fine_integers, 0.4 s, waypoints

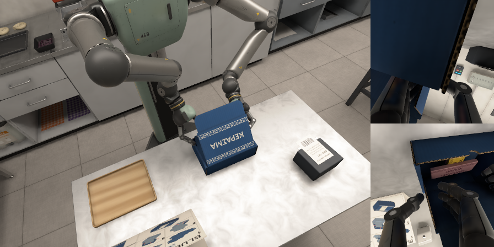R 474 -57 127, 67 10 -74, 8 98 20, 28, tips 0 -26 145, 23 20 147, 0 20 146, -23 28 147. L 544 135 102, 92 -36 -16, 33 93 -17, 0, tips 0 5 139, 23 -10 145, 0 -10 145, -23 -10 145. Base. Camera 896 -281 867, -56 24 -80, 52 85 -11
47403,-5717,12733,1879,24010,2053,2824,0,-2619,14512,2303,2032,14670,0,1975,14644,-2303,2847,14745,54407,13509,10170,1720,17416,-4024,0,0,454,13937,2303,-954,14538,0,-983,14520,-2303,-1050,14488,0,0,0

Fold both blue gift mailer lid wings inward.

42754,-7557,13733,121,25566,4418,2569,0,-2281,14438,2303,2097,14684,0,2032,14662,-2303,2303,14677,54381,13361,9905,1808,17466,-3979,45,0,-611,13347,2303,-246,14153,0,-35,14123,-2303,-134,14177,-3,21,12
